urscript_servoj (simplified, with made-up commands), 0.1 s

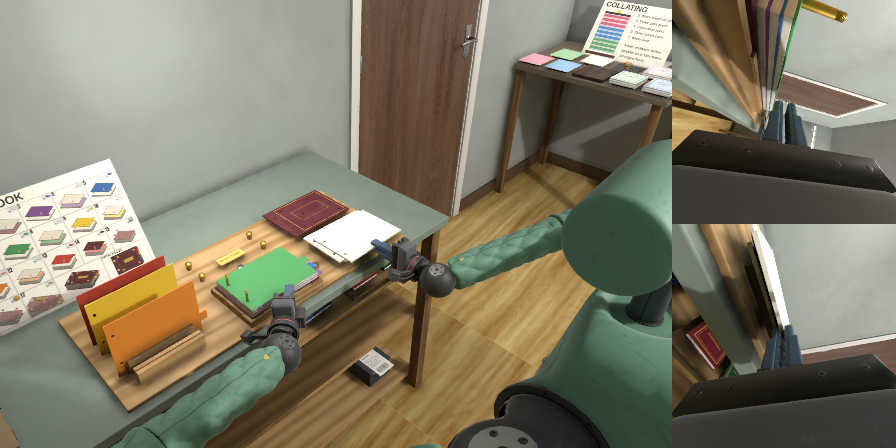R joints 55 64 -85 125 -34 -64 14, 757 -296 845, 100 0 -1, 1 0 100, 4. L joints 75 48 -102 119 -39 -32 26, 755 13 870, 70 -71 -5, 8 0 100, 5. Torso joints 581. Base. Camera -32 616 1733, 60 -57 -56, -70 -72 -1
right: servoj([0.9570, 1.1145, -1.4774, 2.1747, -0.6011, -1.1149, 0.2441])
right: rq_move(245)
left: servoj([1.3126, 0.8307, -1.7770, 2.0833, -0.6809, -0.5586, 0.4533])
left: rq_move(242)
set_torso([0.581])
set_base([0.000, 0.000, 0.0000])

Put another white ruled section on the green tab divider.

right: servoj([0.9791, 1.0904, -1.4629, 2.1848, -0.5578, -1.1320, 0.2018])
right: rq_move(254)
left: servoj([1.3713, 0.8330, -1.8222, 2.1460, -0.5391, -0.6481, 0.3744])
left: rq_move(198)
